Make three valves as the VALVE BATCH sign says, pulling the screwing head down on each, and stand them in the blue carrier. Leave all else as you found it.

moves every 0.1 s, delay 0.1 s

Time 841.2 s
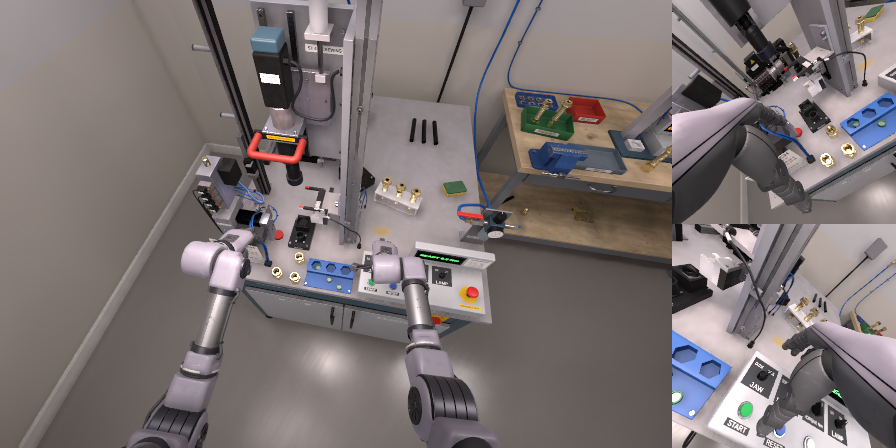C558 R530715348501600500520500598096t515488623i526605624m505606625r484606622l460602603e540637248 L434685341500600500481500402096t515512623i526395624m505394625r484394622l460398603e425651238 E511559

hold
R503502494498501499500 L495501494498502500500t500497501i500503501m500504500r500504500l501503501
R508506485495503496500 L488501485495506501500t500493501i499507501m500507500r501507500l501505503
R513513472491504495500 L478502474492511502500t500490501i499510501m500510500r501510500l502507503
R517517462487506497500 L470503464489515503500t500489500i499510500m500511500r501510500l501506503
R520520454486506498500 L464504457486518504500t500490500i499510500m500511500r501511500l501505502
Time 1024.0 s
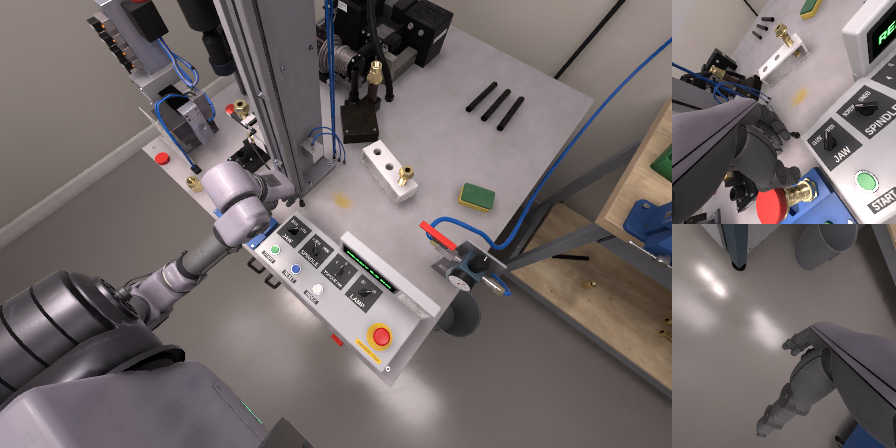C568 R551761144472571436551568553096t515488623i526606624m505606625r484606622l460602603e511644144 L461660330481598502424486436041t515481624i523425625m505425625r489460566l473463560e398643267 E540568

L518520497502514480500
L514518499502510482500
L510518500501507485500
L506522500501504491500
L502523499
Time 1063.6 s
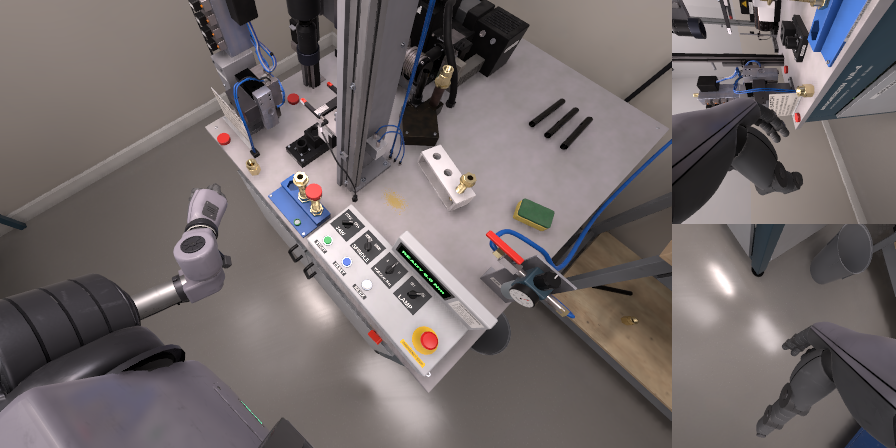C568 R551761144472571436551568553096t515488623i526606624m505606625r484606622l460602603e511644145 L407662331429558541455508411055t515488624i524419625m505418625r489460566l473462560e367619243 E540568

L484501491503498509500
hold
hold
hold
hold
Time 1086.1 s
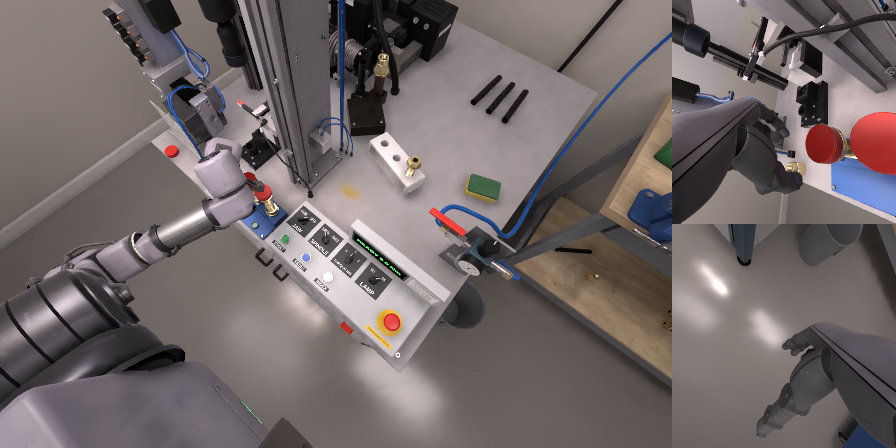C568 R551761144471571436551568553096t515488623i526606624m505606625r484606622l460602603e511644144 L424656357459591506501507400035t515488624i524419625m505457574r489460566l473462559e379627280 E540568

L466520517505467489500
L465520517506467489500
L465519516506468489500
L466519515507468489500
L466519514507469489500
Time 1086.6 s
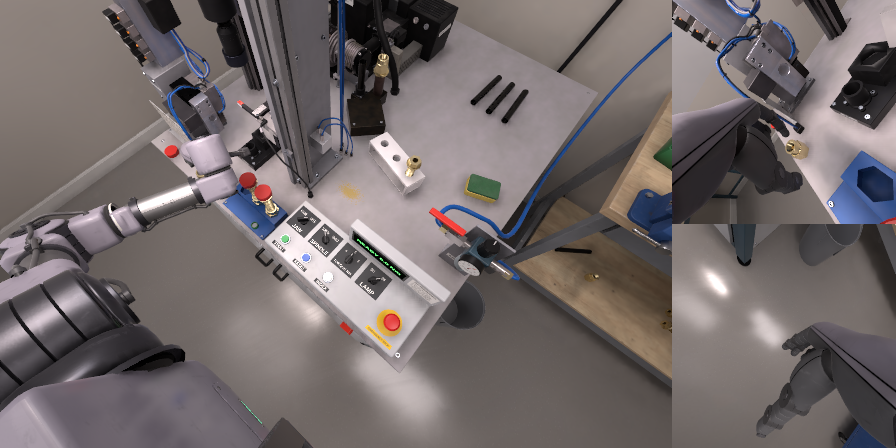C568 R551761144472571436551568553096t515488623i526606624m505606625r484606622l460602603e511644144 L406667365480598495559508419035t515488624i524419625m505457574r489460566l473462559e372614289 E540568

L470517513506473490500
L473515511504477492500
L480512509503483494500
L488507505502490496500
L496502502
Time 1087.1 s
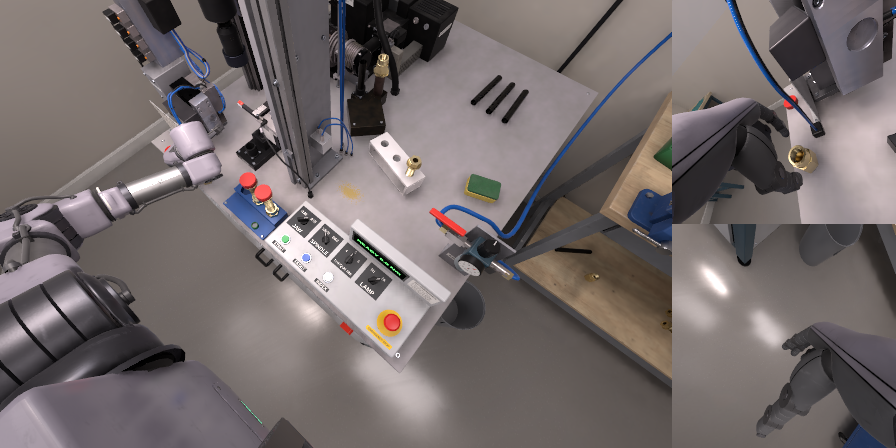C568 R551761144472571436551568553096t515488623i526606624m505606625r484606622l460602603e511644144 L392676372499600499590501456035t515488624i524419625m505457574r489460566l473462559e371609293 E540568

L499500500501499500500
L500500500
hold
hold
hold
Li500499500
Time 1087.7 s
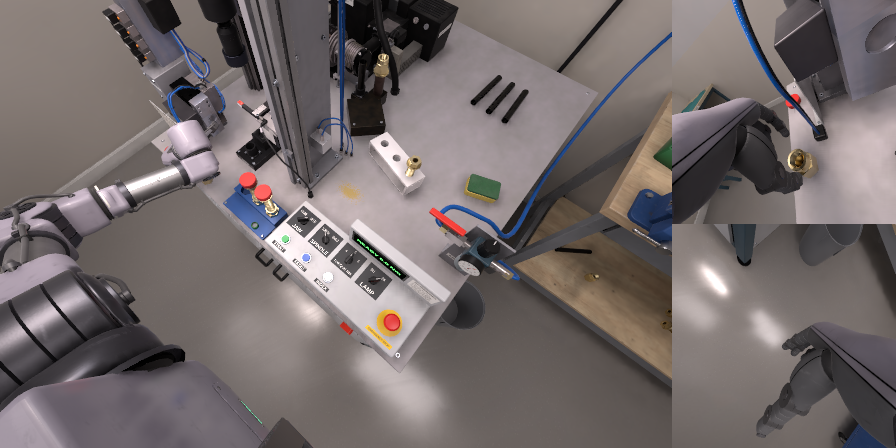C568 R551761144472571436551568553096t515488623i526606624m505606625r484606622l460602603e511644144 L391677373500600500591500459035t515488624i524419625m505457574r489460566l473462559e371608294 E540568

Lt500505501i501493502m500499510
Lt500513501i501486501m500489531
Lt500520499i502480499m500460547
Lt501519498m500447540
Li501491499m500450520
Lt500505499i500495499m500471503
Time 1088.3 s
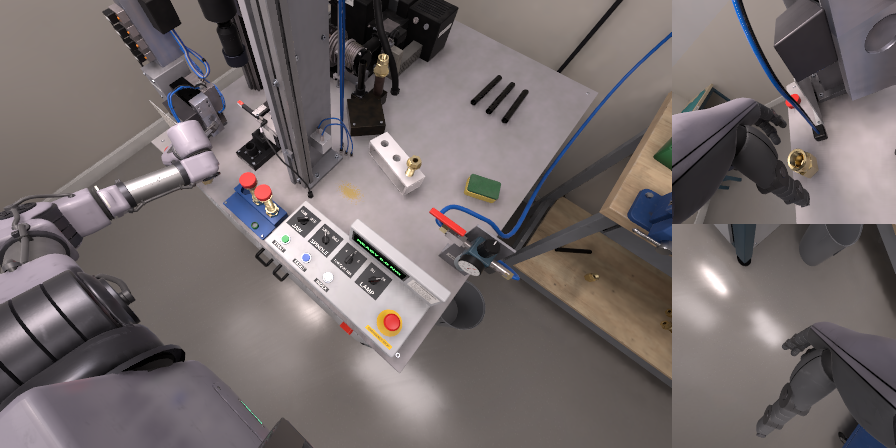C568 R551761144472571436551568553096t515488623i526606624m505606625r484606622l460602603e511644144 L391677373500600500591500459089t515510624i526398625m505414625r489460566l473462559e371609294 E540568

Lm500487499
hold
L500499500t500497501i499506501m500503500
L501498500t500494501i499510501m500507499
L501501501499501500500t500491501i499511500m500510499
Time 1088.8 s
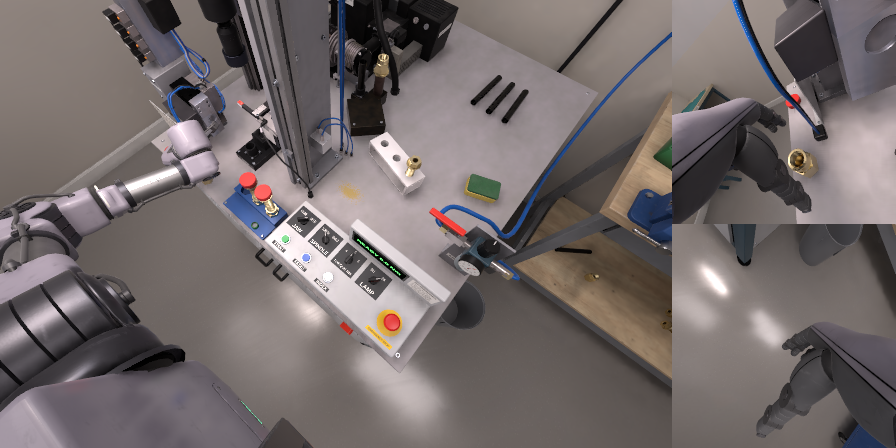C568 R551761144472571436551568553096t515488623i526606624m505606625r484606622l460602603e511644144 L391677373500600500591500459096t515511623i526398625m505396626r489460566l473462559e371608294 E540568

L500509501t500490501i499510500m500511500
L500512500t500490500i499510500m500511500
Lt500489500i499511500m500511500
Lt500489500i500505500m500511500
L500500500t500496500i500505500m500505500
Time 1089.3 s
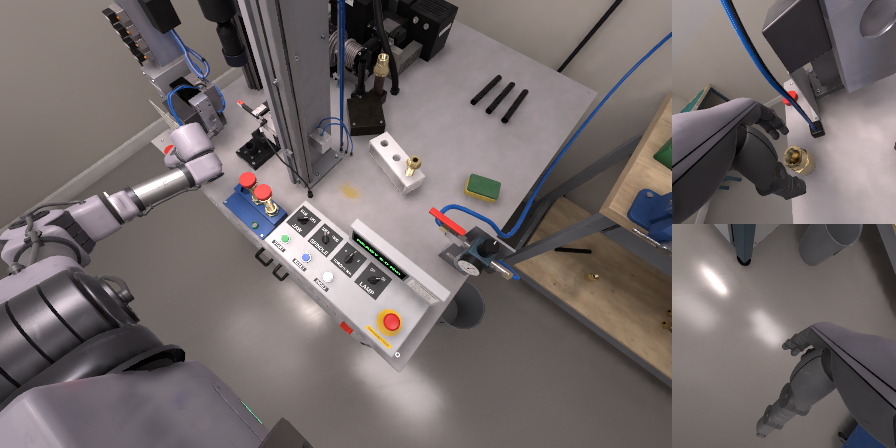C568 R551761144472571436551568553096t515488623i526606624m505606625r484606622l460602603e511644145 L391680373500600499591499459065t515495625i524416625m505413625r489460566l473462559e373613292 E540568

Lt500496500m500504500
Lt500497500
Lt500501500i500501500m500500501
L500501500t500495500i500504500m500503500
L500509500501502500500t500498500i500503500
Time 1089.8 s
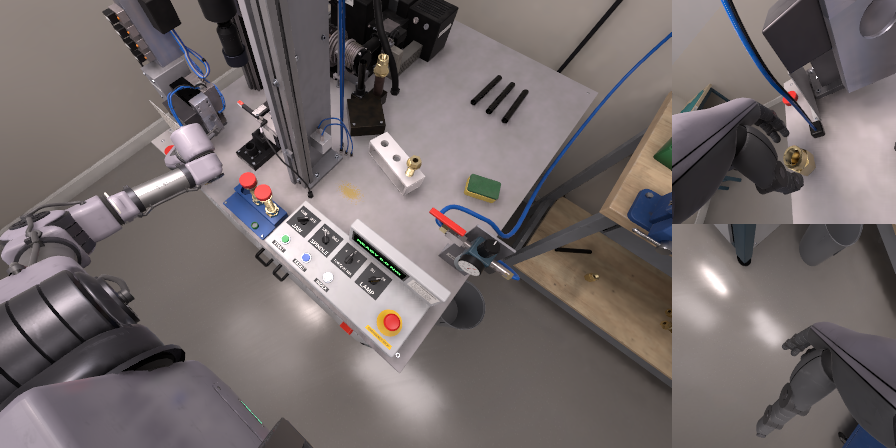C568 R551761144472571436551568553096t515488623i526606624m505606625r484606622l460602603e511644144 L391680373500600499591500459057t515490625i524419625m505418626r489460566l473462559e373613292 E540568

L500516501501504500500t500496500i500505500m500505500
L500515500t500496500i500505500m500505500
L500509500t500496500i500505500m500505500
Lt500496500i500505500m500505500
L500501500t500496500i500505500m500505500
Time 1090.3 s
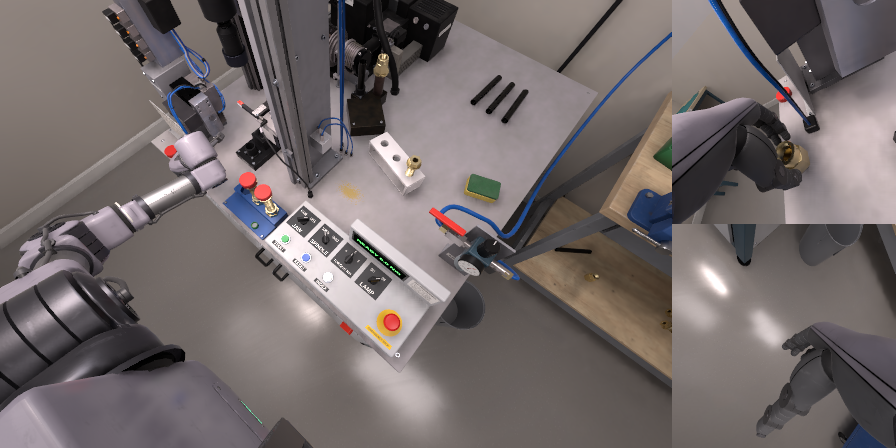C568 R551761144472571436551568553096t515488623i526606624m505606625r484606622l460602603e511644144 L391686373500600500589500455043t515484625i523426625m505425625r489460566l473462559e376619289 E540568

Lt500495500i500505500m500505500
Lt500495500i500505500m500505500
Lt500495500i500501500m500505500
Lt500499500m500505500
Lm500505500
